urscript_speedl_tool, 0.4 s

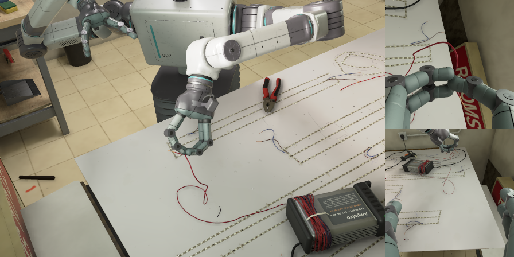R -284 546 1095, 48 37 -79, -86 0 -52, 126, tips 0 -75 146, 12 74 147, -12 74 147. L -65 632 684, -26 69 -68, -84 -51 -20, 0, tips 0 6 129, 12 -3 131, -12 -2 130. Camera 875, -5 63 78, 100 7 0

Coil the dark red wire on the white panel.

speedl(in_tool([0.000, 0.001, -0.001, 0.00, 0.00, 0.00]), a=5) # right
rq_move(0) # right
set_thumb([0.000, 0.000, 0.000]) # right
set_index([0.000, 0.000, 0.000]) # right
set_middle([0.000, 0.000, 0.000]) # right
speedl(in_tool([-0.077, 0.062, 0.083, 0.07, -0.25, 0.68]), a=5) # left
rq_move(255) # left
set_thumb([0.000, 0.000, 0.000]) # left
set_index([0.000, 0.000, 0.000]) # left
set_middle([0.000, 0.000, 0.000]) # left
